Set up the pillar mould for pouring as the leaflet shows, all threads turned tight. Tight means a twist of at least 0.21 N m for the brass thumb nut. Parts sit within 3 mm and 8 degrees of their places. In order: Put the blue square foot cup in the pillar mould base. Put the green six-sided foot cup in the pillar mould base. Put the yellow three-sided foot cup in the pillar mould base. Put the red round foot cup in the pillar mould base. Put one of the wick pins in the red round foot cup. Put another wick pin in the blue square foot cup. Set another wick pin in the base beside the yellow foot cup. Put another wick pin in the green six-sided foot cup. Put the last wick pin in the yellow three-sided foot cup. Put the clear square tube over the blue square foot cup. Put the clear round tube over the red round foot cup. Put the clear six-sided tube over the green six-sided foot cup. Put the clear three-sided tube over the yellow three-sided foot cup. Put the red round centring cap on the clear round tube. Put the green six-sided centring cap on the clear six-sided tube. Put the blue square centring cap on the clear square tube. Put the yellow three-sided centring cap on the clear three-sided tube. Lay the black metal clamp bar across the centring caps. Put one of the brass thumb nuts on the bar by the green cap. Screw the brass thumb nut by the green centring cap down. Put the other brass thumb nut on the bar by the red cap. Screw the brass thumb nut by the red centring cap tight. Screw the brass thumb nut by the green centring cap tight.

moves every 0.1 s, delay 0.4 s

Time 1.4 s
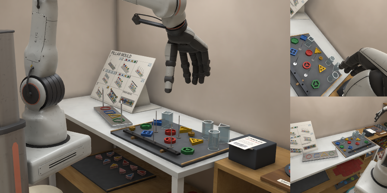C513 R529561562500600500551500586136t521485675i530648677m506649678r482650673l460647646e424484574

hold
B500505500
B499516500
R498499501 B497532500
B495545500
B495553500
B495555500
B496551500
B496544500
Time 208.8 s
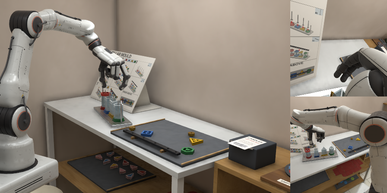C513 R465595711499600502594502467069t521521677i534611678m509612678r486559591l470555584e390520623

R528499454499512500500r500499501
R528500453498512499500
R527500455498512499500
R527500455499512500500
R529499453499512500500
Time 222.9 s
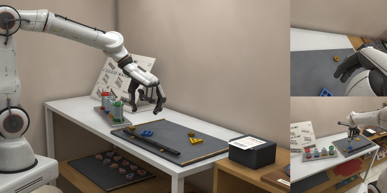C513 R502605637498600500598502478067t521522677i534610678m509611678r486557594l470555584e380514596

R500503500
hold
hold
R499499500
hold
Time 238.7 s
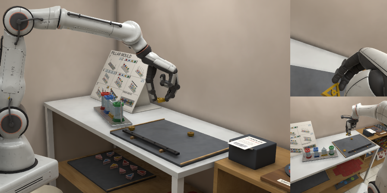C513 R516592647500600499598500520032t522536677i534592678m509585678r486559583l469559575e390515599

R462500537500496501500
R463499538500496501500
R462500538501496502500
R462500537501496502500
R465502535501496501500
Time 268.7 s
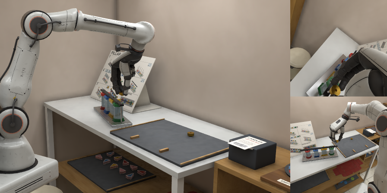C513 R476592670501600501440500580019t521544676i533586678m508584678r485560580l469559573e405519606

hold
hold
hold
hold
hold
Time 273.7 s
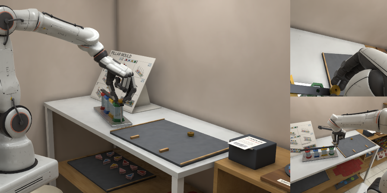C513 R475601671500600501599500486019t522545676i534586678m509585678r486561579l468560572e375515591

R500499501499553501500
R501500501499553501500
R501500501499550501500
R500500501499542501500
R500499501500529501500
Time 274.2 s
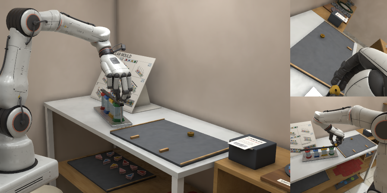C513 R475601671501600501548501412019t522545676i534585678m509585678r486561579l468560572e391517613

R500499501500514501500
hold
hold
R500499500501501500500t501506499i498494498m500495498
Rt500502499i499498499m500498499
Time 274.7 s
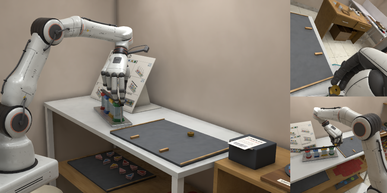C513 R475601672501600500476501403019t522545676i534585678m509585678r486561579l468560572e408526629

R500496500500499500500t500499500i500501500m500501500
R499494500500495500500
R499493500500485500500t500498500i500502500m500502500
R499492500500473500500t500497500i500502500m500502500
R499493500500460500500t500495500i500505500m500505500r500500501l500500501
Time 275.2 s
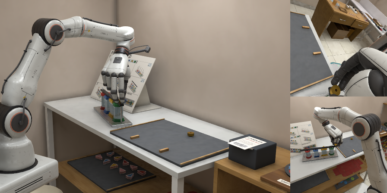C513 R475601672501600500474501403020t521545676i534586678m509586678r486561579l468560572e409527629

R498495499500451500500i500506500m500507499r500499502l500499502
R498497499500448500500r500497509l501497507
R499498499501447499500r500498506l502495507
R499498499501449499500t500500501r500496506l502498507
R498498498501450499500r500498505l501501504
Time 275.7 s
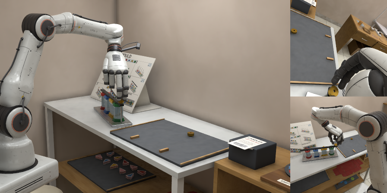C513 R475598672500600500522500403029t521540676i534591678m509590679r486561580l468559572e401522624

R498499498501451499500l500501504
R499499498501454499500r500500503
R499498498501458499500r500500503
R500498498502465499500r500501502l501499501
R500499499502472500500r500501502
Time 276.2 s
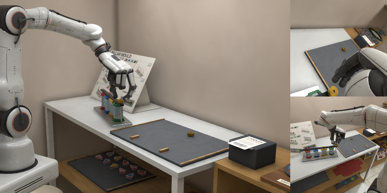C513 R474598671499600499593501464034t521539677i534594678m509595678r486556590l469556582e383515601

R500499499502475500500
R500499498501476499500
R501499498501477499500
R501499499501477500500
R501499499501477501500
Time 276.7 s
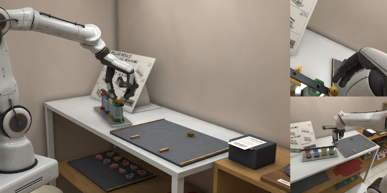C513 R474598671499600499595501532034t521539677i534594678m509595678r486557593l470555584e371515588

R501500499501478501500
R501500499501478500500
R500500499501476500500
R500499499501475501500
R501499500501474501500
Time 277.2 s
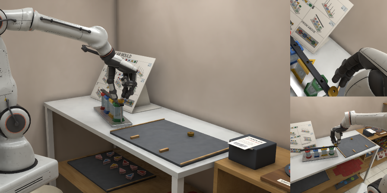C513 R474598671500600499572501570034t521539677i534594678m509595678r486557594l470555584e369515588

R501500500501473501500
R501501500500470501500
R501501499500465501500
R501502500500462502500
R501504500500459502500
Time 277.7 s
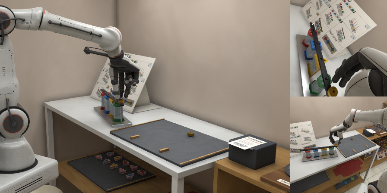C513 R474597671501600500532500595034t521539677i534594678m509595678r486557594l470555584e376514593

R500506500500455502500
R500507500499460502500
R500507500499466502500
R500505500499478502500
hold
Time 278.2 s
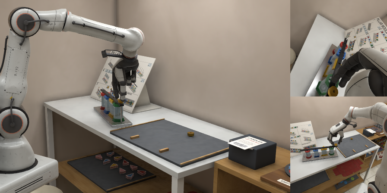C513 R475599671502600501463500593034t521539677i534594678m509595678r486557594l470555584e395516602

hold
hold
Rt500502500i500499500
R499499499t500506500i500495500m500494500
R499499499500501500500m500490500
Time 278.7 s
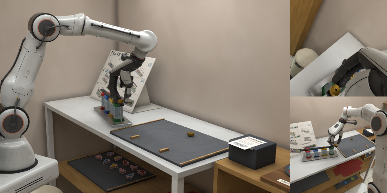C513 R475601671500600500428500570034t521539677i534594678m509595678r486557594l470555584e410521609

R499499499500503500500t500505500i500495500m500496500
R499499499500513500500t500501500i500495500m500495500
R499499499500524500500t500503499i500499500m500500499r500500499
R498499499500535499500t501507498i499498499m500498499r500501497l500501497
R498499499501543499500t501511497i499498498m500497498r500500496l501501496
R498498499501545499500i499497499r500500496
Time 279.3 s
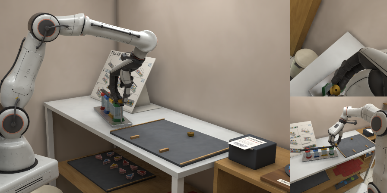C513 R475601671500600500430500571023t521544677i534589678m509587678r486557594l470555584e409521609

R498498499501542499500i500496499m500496499r500500496l501501496
R498498500501539498500t502509498r500500496
R498498500501534498500r500501496l501501497
R498498500501530498500r500501496l500501497
R498499500500526498500
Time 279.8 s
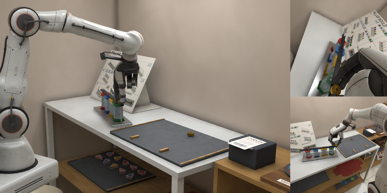C513 R475601671499600499487501599020t520546676i533587677m509588677r486557590l470556581e392516601

R499499500500525499500t503509498m500495498r499501496l500501497
R499499500500525499500
R499499500500523499500r499501497l500501497
R498499500500522499500
R498499501499522499500i499496499r500502498
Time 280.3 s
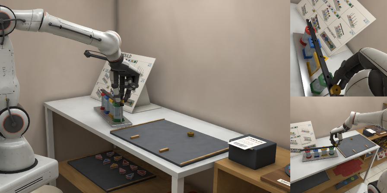C513 R474601671499600500547501588019t520547676i534587678m509588678r486558584l470558576e375514593

R499499501499521499500
R499499501500522500500
R499499501500524500500
R499499501499525499500
R499499501499525499500
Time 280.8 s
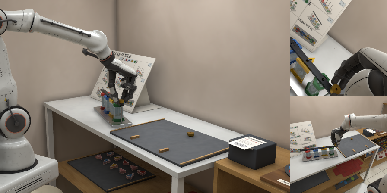C513 R474602671499600500580501559019t521547676i534587678m509588678r486559580l469559573e369515588

R500499501499526500500
R500499501499533500500
R500499501499541500500
R500499501499545500500
R501499501499548500500
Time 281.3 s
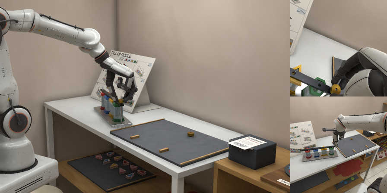C513 R474602671500600500598500518019t521547676i534588678m509588678r486560580l469559572e372515588

R501499501499549500500
R501499500499552501500
R501499500499553501500
R501499500499554501500
R501499500499551501500
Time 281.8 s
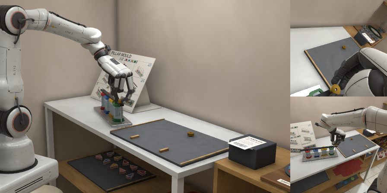C513 R474601671501600501584500445019t522547677i534588678m509587678r486560580l469559572e384515603

R501500499499542502500
R500500499500529502500
R500499499500515501500
R500499499
Rt500509498r500501499
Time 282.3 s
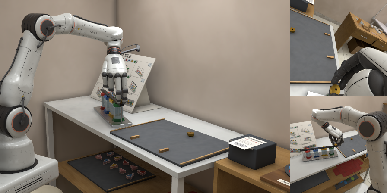C513 R474601672502600501501501400019t522547677i534587678m509587677r486560580l469559572e403523625

hold
Rt500505498i499498499m500498499r500501500
R500499499500501500500t500501500i500499500m500499500r500499500
R500498499t500499500i500501500m500501500
R500496499500498500500t500499500i500502500m500502500
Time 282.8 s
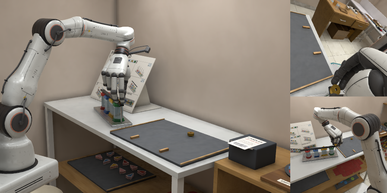C513 R475602672500600500475500403019t522546677i534587678m509587677r486560579l469559572e409527629

R499494499501492500500t501498500i500503500m500502500
R499492499501481500500t501498500i500503500m500502500
R499492499500470500500t500494500i500505500m500505500r500499502l501498503
R499494499500458499500r500498509l500498505
R498496499500449499500l501496506
R498497499500448499500r500499505l501498507
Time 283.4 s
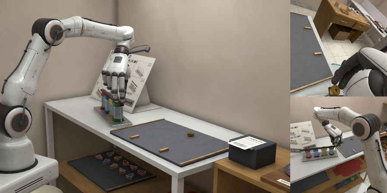C513 R475600672500600501479501402024t522544677i534589678m509589678r486560579l469559572e408527629

R499498499500448499500r500500503l500500505
R499498499501449499500r500500503l500501504
R498498499501449499500l501500503
R498498498501453499500r499500503l501500502
R499499498501455499500r499500503l501500502
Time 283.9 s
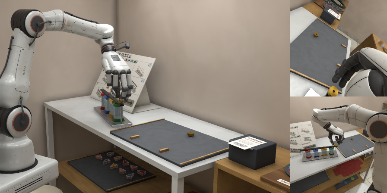C513 R475598672499600500556500417034t522539677i534594678m509594678r486558588l470555579e392518614

R500499498502460499500l500500501
R500499498502469500500
R500499499501474500500
R500499499501475499500
R500499498502475499500
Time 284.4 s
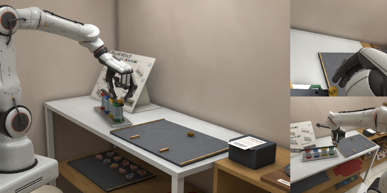C513 R474598671499600498600501495034t522539677i534594678m509594678r486557592l470556584e376514592

R501499498502477500500
R501499499501478500500
R501499499501478500500
R501500499501478500500
R501500499501477500500
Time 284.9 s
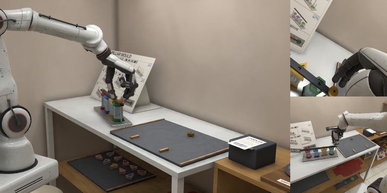C513 R474598671500600499588501547034t522538677i534594678m509594678r485557593l470556585e369515587

R500500499500475501500
R501499499500475501500
R501499500501474501500
R501500500501473501500
R501501500501468501500
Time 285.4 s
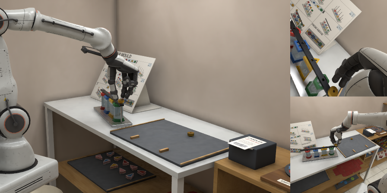C513 R474598671501600499560500580034t522539677i534594678m509594678r485557593l470556585e371515590

R500502500500464502500
R500503500500461502500
R501504500500458502500
R501506499499457501500
R501507500499461501500
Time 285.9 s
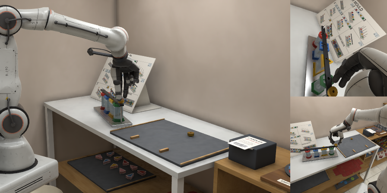C513 R474598671502600500511500599034t522538677i534594678m509594678r485557593l470556585e382514597

R500507500499469502500
R500504500499483502500
R499502499499494502500
R499500499
hold
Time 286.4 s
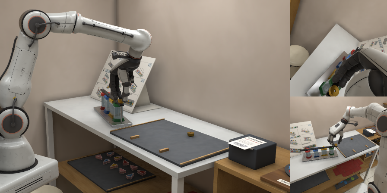C513 R475600671502600501440500580034t522538677i534594678m509594678r485557593l470556585e405519606

Rt500504500i500498500m500498500
Rt500506500i500492500m500495500
R499499499500501500500i500494500
Rt500505500i500495500m500495500
R498499499500503500500t500505500i500496500m500495500
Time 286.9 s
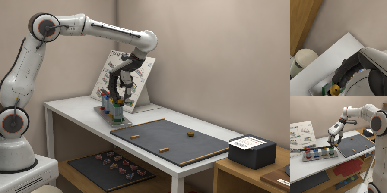C513 R475601671500600501428500569034t522538677i534594678m509594678r485557593l470556585e410521609

R498500499500513500500t500501499i499500500m500501500
R499500499500524500500t500505498i499499499m500500499r500500499l501500499
R499499499500536499500t502509497i499498499m500498498r500500496l501500496
R498499499500544499500t502510498i500496499m500496499
R498498499501545499500t502509498r500500496l501501496
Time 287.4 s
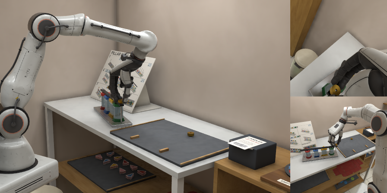C513 R475601671500600500430500571022t521544677i534587678m509588678r485557593l470556585e409521609

R498498499501541499500r500501496l501501496
R498498499501538498500t502509498i499495499m500495499r500501496
R499498500501533498500m499495498r500501496l500501497
R499499500500528498500r500501496l500501497
R499499499500526498500
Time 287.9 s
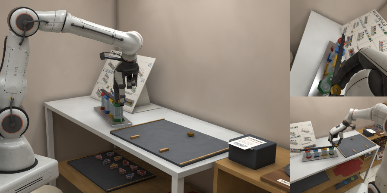C513 R474602671499600499480501598020t521546676i534587678m509588677r486557590l470556581e392516600

R499499499500526498500t503508498r500501496l500501497
R499499499500525499500
R499499500500523499500
R499499500500522499500i499494498r499502498l500501498
R499499500499521499500
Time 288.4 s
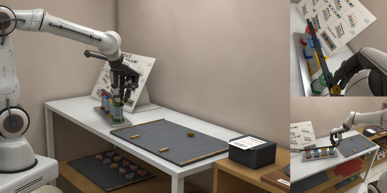C513 R474602671499600500547501588019t521547676i534587678m508588678r486558583l469558576e375514593

R499499500499521499500
R499499500499523499500
R499499500499524500500
R500499500499524500500
R500499500499524499500
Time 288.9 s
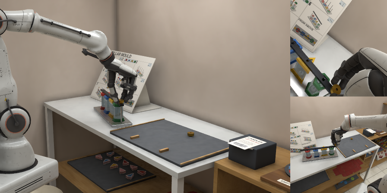C513 R474602671499600500580501560019t521547676i534587678m508588678r486560580l469559572e369515588

R500499499499527499500
R500499500499534500500
R500499500499540500500
R500499500499544500500
R500499500499548500500t500507498i498493498r500501500
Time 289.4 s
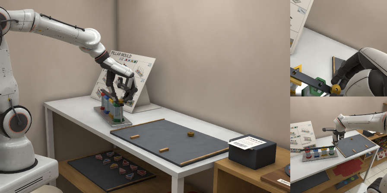C513 R474602671500600500598500518019t522547676i534587678m508588677r485561579l469560572e372515588

R501500500499549501500
R501500500499550501500
R500500500499551501500
R500500499499552502500
R500500499499550502500
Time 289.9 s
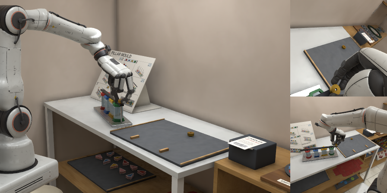C513 R474601671501600501583500444019t522547676i534587678m508587677r485561579l469560572e384515603

R500500499500542502500t501509497i499495498m501498499
R500500499500529502500
R500500499500514501500
hold
R499499499t501508499i499496499m500499500
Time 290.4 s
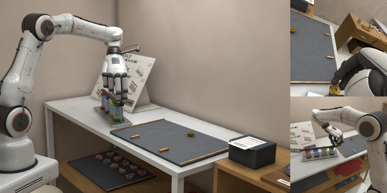C513 R474602672502600500502500400019t521546676i534586678m508586677r486561579l469560572e403523625

Rt501507499
Rt501504499i499498499
R499499499501501501500t500501500i500499500m500499500
R499498499t500499500i500501500m500501500
R500496499500498500500t500499500i500501500m500502500
R500494500500492499500t500498499i500502499m500503499
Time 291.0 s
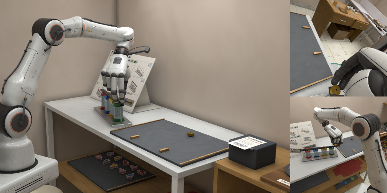C513 R475602672501600500475500403019t521546677i534586678m509586677r486561579l469560572e409527629

R499493500500482500500t500498500i500503500m500503500
R498493499500470500500t500496500i500504500m500503500
R499493498500457500500i500504501m500504501r500497504l501498505
R499495499500449499500r500496506l500498504
R498497499500447499500t501498500i500502500r500499507l501497508
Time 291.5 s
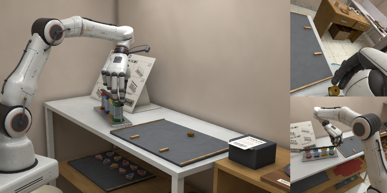C513 R475600672500600501479501402023t521544676i534588677m509588677r486561579l469560572e408526629

R498498499501448499500m500501500r500499504l501499505
R499498499501449499500i500501500r500500503l501500505
R499498498501450499500r500500503l501500502
R499499498501452499500r500500503l500500502
R499499498501454499500r500500503l500500502
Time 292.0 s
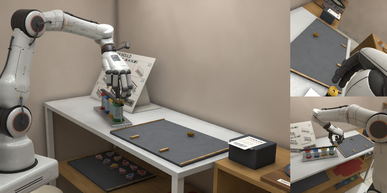C513 R474598672499600500555500417032t521540676i534593678m509593677r486558585l469557577e392518614

R499498499502461499500r500500503l500500502
R500498499502468500500r500500503
R500499498502474500500l501499501
R500499498502475499500r500499502l501499501
R500499498501475499500
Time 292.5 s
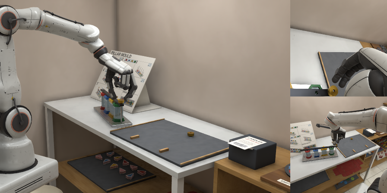C513 R474599671499600498600501494034t522539676i534594678m509594677r486558590l469556582e376514592

R501499499501477500500
R501499499501478500500
R502499499501478500500
R501499499501478501500
R501499499501477501500
